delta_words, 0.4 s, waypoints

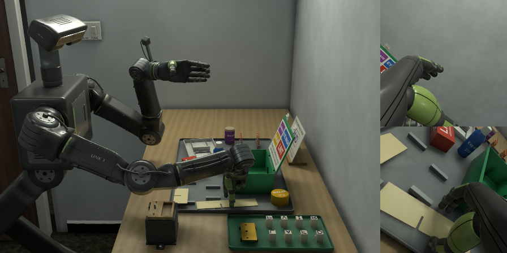R 117 754 1321, 0 100 0, -7 0 100, 50, tips 15 14 124, 23 79 125, 6 79 125, -10 40 66, -22 39 60. L -6 349 1429, 39 -8 -92, -92 0 -39, 96, tips 15 12 123, 21 -106 124, 4 -106 125, -13 -107 122, -28 -104 102. Base. Camera 778, -1 35 94, 100 2 0

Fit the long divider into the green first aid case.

R down 6 tipaway 0 open 1t500500500i501502500m500500501r500500500l500500500 L right 0 tipaway 0 B500500500
